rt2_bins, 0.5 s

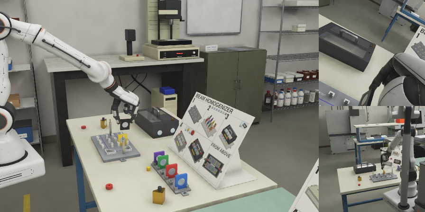R 582 -97 137, 1 18 -98, 96 -27 -4, 24, tips 22 35 176, 21 95 178, 10 64 89, -14 60 79, -31 60 72. Camera -135 -1315 625, 58 76 -29, 80 -60 0

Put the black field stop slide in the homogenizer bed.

0 131 194 101 137 128 126 239 128 128 128 128 128 128 128 128 128 128 128 128 128 128 128
